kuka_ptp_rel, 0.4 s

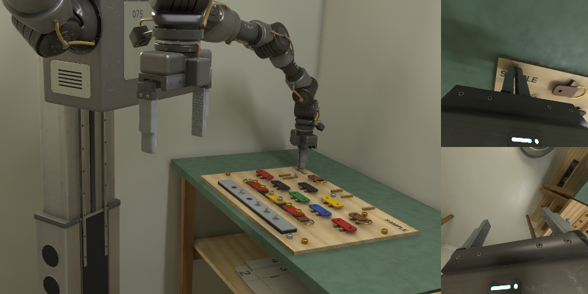R joints -37 137 35 107 -67 30 142, 485 -406 425, 0 0 -100, 0 100 0, 110. L joints 41 81 -109 53 -25 28 -44, 191 805 30, 0 0 -100, 83 -56 0, 5. Torso joints 925. Base. Camera 941 -1050 627, -49 83 -27, 85 52 5

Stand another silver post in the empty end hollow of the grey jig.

L: PTP_REL {A1 3.36, A2 9.62, A3 2.73, A4 22.11, A5 -3.80, A6 -13.78, A7 1.54}
L: GRIP(0.0)
